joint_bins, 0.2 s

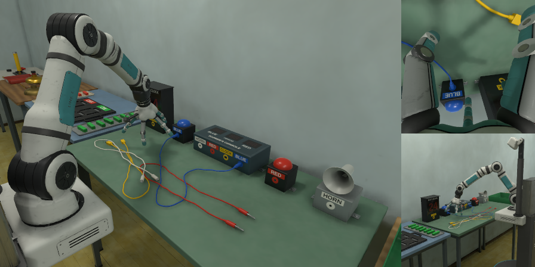R joints -31 25 101 1 37 -5, 583 319 85, 25 16 -95, 77 56 30, 158, tips 0 -88 147, 113 -37 129, 52 72 147, -52 72 147, -112 -37 129. Torso joints 562. Base. Camera -67 -646 582, 65 64 -41, 70 -71 2

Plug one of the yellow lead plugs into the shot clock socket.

127 129 126 127 131 125 231 128 133 128 128 128 128 124 123 128 131 124 128 128 128 128 128 128 128 128
